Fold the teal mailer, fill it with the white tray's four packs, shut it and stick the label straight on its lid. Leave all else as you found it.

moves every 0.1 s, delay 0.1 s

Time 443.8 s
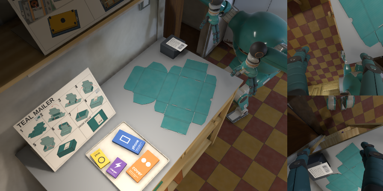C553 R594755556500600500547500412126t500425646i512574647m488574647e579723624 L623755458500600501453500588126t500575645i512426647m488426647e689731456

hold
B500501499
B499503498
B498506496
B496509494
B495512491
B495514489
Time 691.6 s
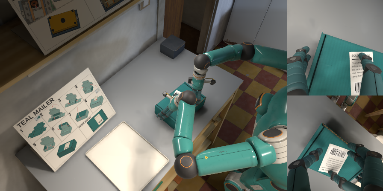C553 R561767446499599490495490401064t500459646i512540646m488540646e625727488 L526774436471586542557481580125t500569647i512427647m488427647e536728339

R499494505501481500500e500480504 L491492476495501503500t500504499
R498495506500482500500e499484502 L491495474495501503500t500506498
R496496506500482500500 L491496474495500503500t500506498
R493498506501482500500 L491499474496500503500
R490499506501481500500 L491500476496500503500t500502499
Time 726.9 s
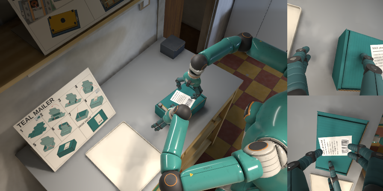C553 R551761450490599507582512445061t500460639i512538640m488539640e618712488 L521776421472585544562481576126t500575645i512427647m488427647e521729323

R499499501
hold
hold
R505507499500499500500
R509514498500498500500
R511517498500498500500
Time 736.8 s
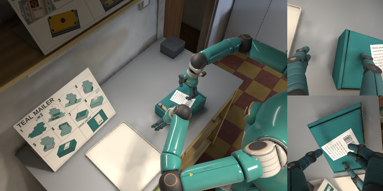C553 R549764453487599503541509409061t500460639i512539640m488538640e620717490 L521776421472585544562481576126t500574646i512427647m488427647e521729323

R494501503494517498500
R495502503494517499500
R495501502493516499500
R495501503493517499500
R494501503494517498500
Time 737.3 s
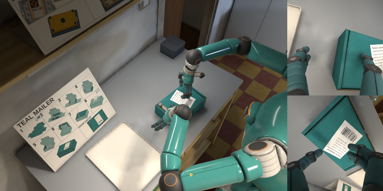C553 R546765454490599494511495401061t500460639i512539640m488538640e619719489 L521776421472585544562481576126t500574646i512427647m488427647e521729323

R494501503494517498500
R494501503494517499500
R495501503493516499500
R495502503493516499500 Lt500493503
R494502503494517499500e501501501
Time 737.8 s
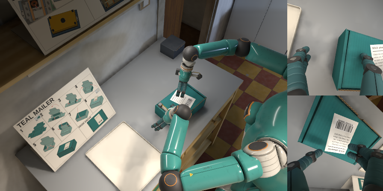C553 R544765455490598485478483404061t500460639i512539640m488538640e619721489 L521776421472585544562481576126t500574646i512427647m488427647e521729323

R494504502494517498500
R495509502494515498500
R496514501495512499500 Lt500493502
R497509501498507500500
hold
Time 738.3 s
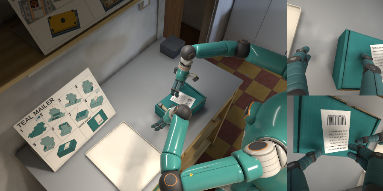C553 R541768456487597478451475417061t500460639i512539640m488538640e619724489 L521776421472585544562481576126t500575646i512427647m488427647e521729323

hold
R500501500
hold
R499504500
R499506499
R498505498
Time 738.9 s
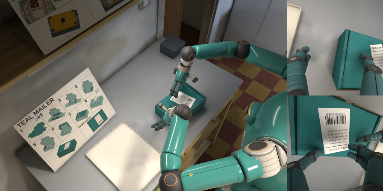C553 R540770456486597478449474418061t500460639i512539640m488538640e619725489 L521776421472585544562481576126t500575645i512427647m488427647e521729323

R497503496
R497503495
R497503496
hold
Rt500500501
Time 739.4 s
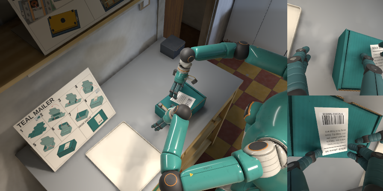C553 R540770454487597479449475418062t500460639i512539640m488538640e618725487 L521776421472585544562481576126t500575645i512427647m488427647e521729323

R499503499 Lt500492503
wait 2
R498503498
hold
R498503497
R498503497
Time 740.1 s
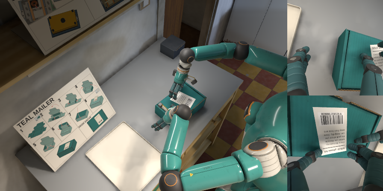C553 R539770454487597479449475418062t500459639i512539640m488538640e618725487 L521776421472585544562481576126t500574645i512427647m488427647e521729323

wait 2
R499501499
R499498499t500501501
R499495499
R499494500
R499496500
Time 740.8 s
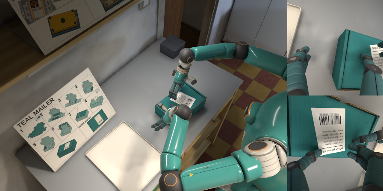C553 R539769453487597479449475418063t500459640i512539640m488538640e617725487 L521776421473585544562481576126t500575645i512427647m488427647e521729322

Rt500502499
hold
hold
R499499499t500501499
R498497497
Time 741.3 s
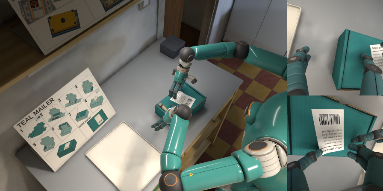C553 R539768453486597478449474418061t500460639i512539640m488538640e617724487 L521776421472585544562481576126t500574645i512427647m488427647e521729323

R497495496
R497496496
R497497497
R497497497
hold
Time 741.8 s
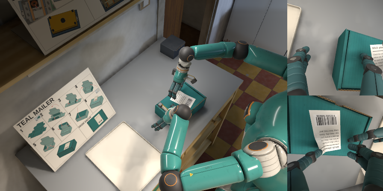C553 R538765451487597478449475418062t500460639i512539640m488538640e616723485 L521776421472585544562481576126t500574645i512427647m488427647e521729323

hold
hold
L503498497
L507491496
L514491493
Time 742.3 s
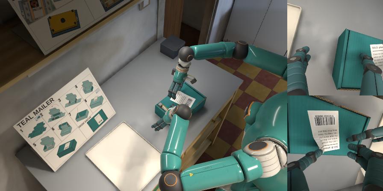C553 R537765450487597478449475418061t500461639i512539640m488538640e615722485 L521775421473586543562481576126t500573646i512427647m488427647e521728323

L519496491t500501500
R500501499t500499501 L517504492t500506498
L513509494
L507511497t500505498
L502512499
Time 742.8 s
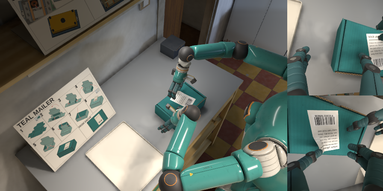C553 R537765450486597478449474418062t500460639i512539640m488538640e615722485 L529774417471586541563484576126t500572647i512427647m488427647e521728323

R499502498502500498500t500501500 L501511499
R498503497505500496500
R497503496506500496500 L502508500
R497504496506500496500t500501500
R497504496506500496500t500501500
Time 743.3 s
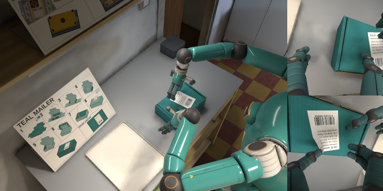C553 R537765449491598485448482416062t500460639i512539640m488538640e612720482 L529776416472585544562482576126t500575645i512427647m488427647e522729321

R498504496506500497500 Lt500498501
R499503498503500498500
R500503500501500499500
R500502500
hold
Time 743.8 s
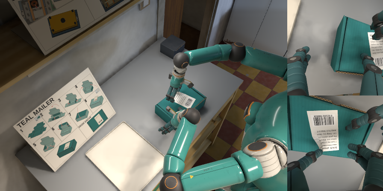C553 R536766448496600493448492415061t500460639i512539640m488538640e608718477 L529776416472585544562481576126t500575645i512427647m488427647e522729321

R500502500499500501500 Lt500498501
R500501501496500503500t500499500 Lt500497501
R501500502492500504500
R501499502491500505500
R501499501491500505500
